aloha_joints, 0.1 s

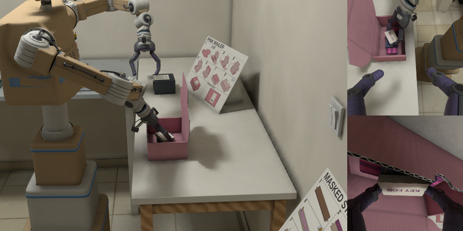R joints 65 4 -103 82 -38 -45 28, 437 20 54, 50 28 -82, -49 87 0, 72, tips 0 -48 146, 0 41 146. L joints 93 63 -91 116 -61 20 152, 355 229 254, 3 -56 -83, -100 -7 1, 78, tips 0 47 146, 0 -47 147. Torso joints 587. Base. Camera 482 -1821 960, 0 91 -41, 100 0 -1
[1.629, 1.102, -1.593, 2.022, -1.061, 0.346, 2.659, 0.62, 0.000, 0.047, 0.146, 0.000, -0.047, 0.147, 1.139, 0.072, -1.801, 1.428, -0.659, -0.790, 0.488, 0.57, 0.000, -0.048, 0.146, 0.000, 0.041, 0.146, 0.587, 0.000, 0.000, 0.000]

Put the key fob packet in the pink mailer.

[1.512, 1.167, -1.563, 1.952, -0.854, 0.371, 2.612, 0.45, 0.000, 0.037, 0.146, 0.000, -0.035, 0.147, 1.140, 0.071, -1.799, 1.428, -0.663, -0.791, 0.490, 0.42, 0.000, -0.047, 0.146, 0.000, 0.040, 0.146, 0.587, 0.000, 0.000, 0.000]
